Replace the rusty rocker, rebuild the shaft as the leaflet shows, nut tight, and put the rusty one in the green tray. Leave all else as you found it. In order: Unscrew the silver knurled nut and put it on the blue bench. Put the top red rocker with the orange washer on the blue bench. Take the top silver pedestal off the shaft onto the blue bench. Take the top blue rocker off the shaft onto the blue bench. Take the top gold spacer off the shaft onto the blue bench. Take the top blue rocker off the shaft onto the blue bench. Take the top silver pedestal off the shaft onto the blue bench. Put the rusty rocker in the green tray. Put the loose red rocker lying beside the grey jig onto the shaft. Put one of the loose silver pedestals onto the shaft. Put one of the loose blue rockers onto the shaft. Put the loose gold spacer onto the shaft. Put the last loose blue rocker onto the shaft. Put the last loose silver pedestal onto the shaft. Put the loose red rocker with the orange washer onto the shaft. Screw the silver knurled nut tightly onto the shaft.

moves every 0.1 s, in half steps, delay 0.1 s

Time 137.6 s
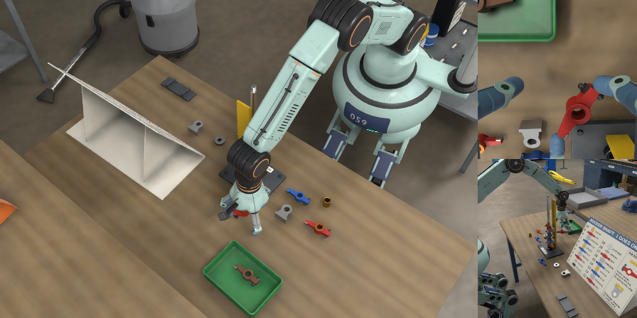C554 R500772410500600500470500595081t500453647i543525647m457525647e548658459

Ri490497499m510497499
hold
R500478504500488500500m511498499
R501448513500468500500i489498499m511498499
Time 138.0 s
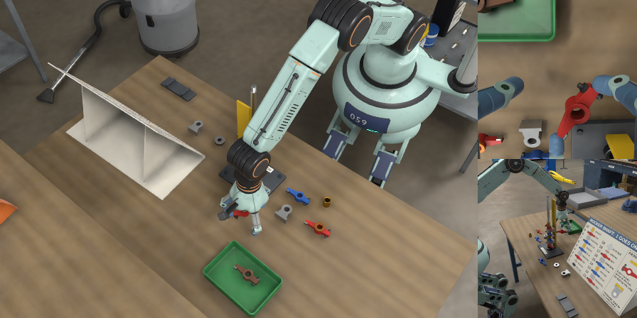C554 R500772410500600500469500595080t500453647i543524647m457524646e548658459

R502422520500450500500
R501404524500440500500i488498499m512498499
R502396527501436498500
R503396525501434498500
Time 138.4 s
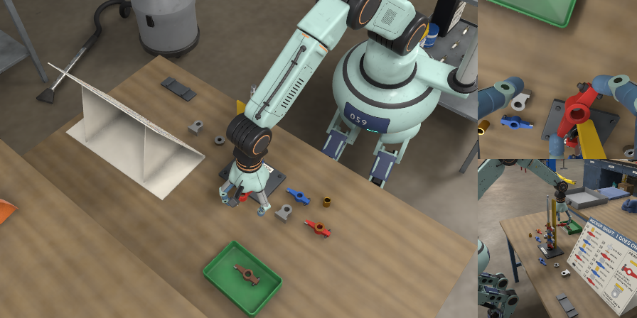C554 R500754415500600499435500576080t500453647i543524647m457524647e553648465

R503398525502434501500i487497498m513498499
R502394527502432501500
R502394527501432498500
R501396524501434498500i486498499m514498499
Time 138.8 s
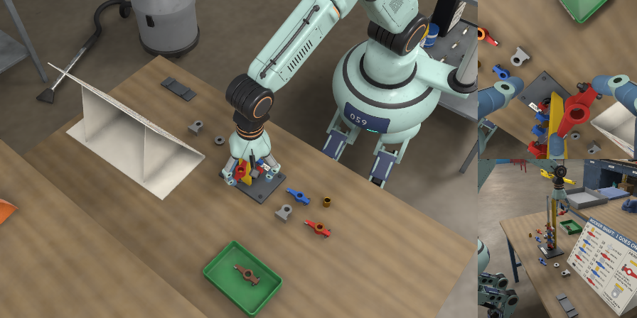C554 R501732420500600500407500536080t500453647i542523646m457524647e559637473

R501398524502434501500
R503396525502434501500
R503398525501434498500i485498498m515498498
R502396527501434498500
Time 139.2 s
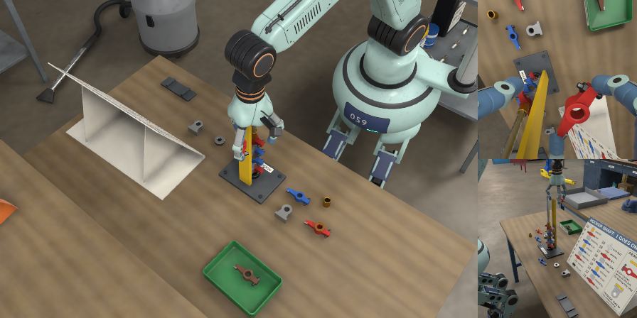C554 R501709426500600500401499487080t500453647i542523647m457524647e565631481

R503404536500434500500
R506418548500438500500m516498498
R509442567502448501500i484498498
R513470579502460501500
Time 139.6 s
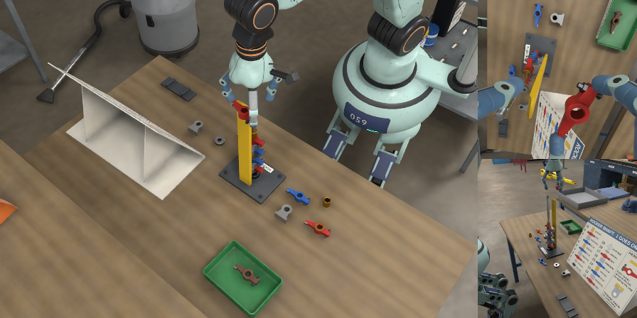C554 R502690435500600499418499442080t500453647i542523647m458524647e570626487

R515492584503470499500m517498498
R514504586503478499500m517497497
R513512574500484500500i483498497
R510518556500488500500m518497497
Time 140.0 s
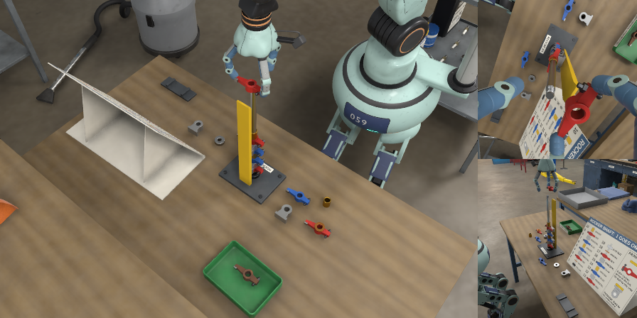C554 R505689454500600500433500426080t500453647i542523647m458524647e579620496

R506516533503492499500
R504508512i482498497
R501502503
R500498500
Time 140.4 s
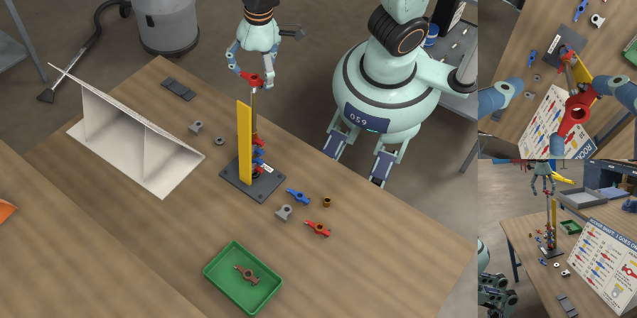C554 R506691460500600500436500423080t500453647i542523647m458524647e583619499

Ri481498497m519497497
R499506497500502500500
R499516497500504500500
R498522499500504500500i480498497
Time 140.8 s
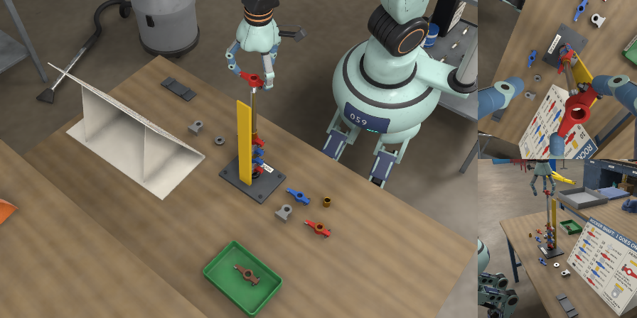C554 R506692459500600500436501424079t500453647i542524647m458524647e583619498

R500522500
R500528500m520497497
R500538500499500502500
R502544501494500504500i479498497m520497497
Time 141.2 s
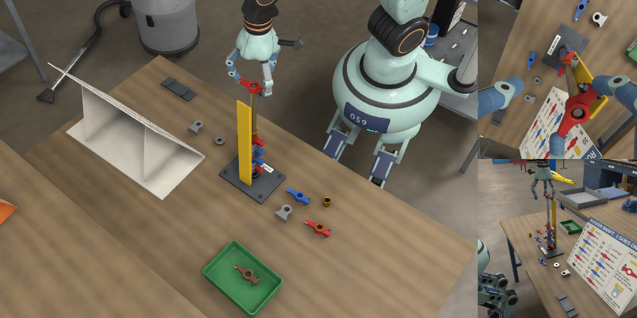C554 R506698459500600500435501424080t500453647i542524647m458524647e582619498

R502542501490500509500m520498496
R501544503483500515500i479498496m521498496
R503546503476500521500i478498496
R504546502474500522500
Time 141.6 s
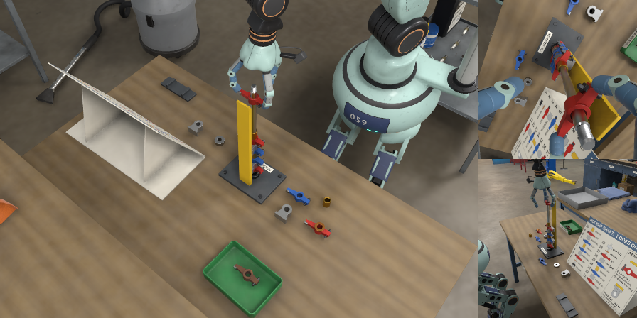C554 R506709459493599491435488425079t500453647i542524646m458523646e584619499

R502548501474502522500
R501548503479502519500i478498496m522498496
R501548503485500515500m522498496
R499550502491500507500
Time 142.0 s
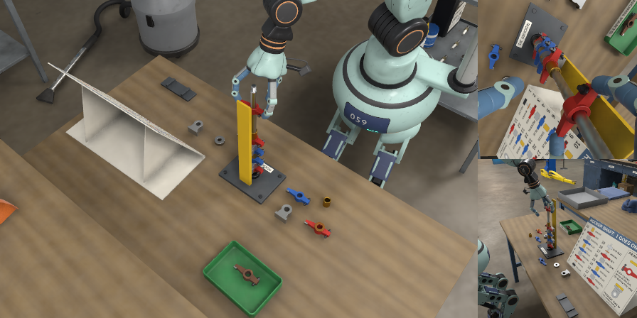C554 R506719459478594474438466429079t500453647i542524646m458523646e590617502

R499556502497500503500i477498496m523498496
R500556500
R500556500
R500546500i476498496
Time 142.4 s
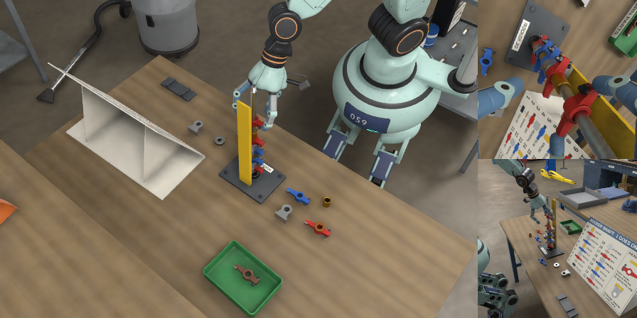C554 R506731459476593471439463430079t500453647i542524646m458524646e585618500

R500532500
R500514500i475498496m523498496
R500504500
Ri475497496
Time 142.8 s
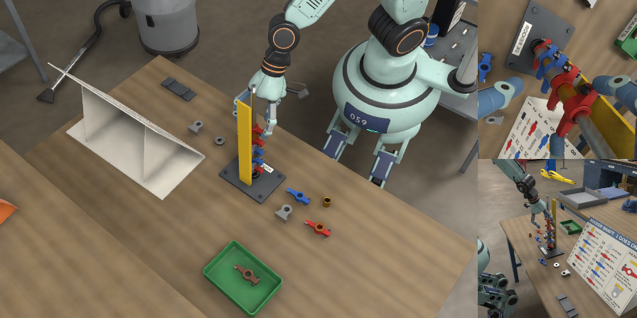C554 R506737459476593471439463430079t500453647i542524646m458524646e581619498

Rm524497496
Rt500497500i477498497m521499497
R501500503t500487500i486504500m512505500
R505500504i488505500m510506500
R504500506i489505500m508506500
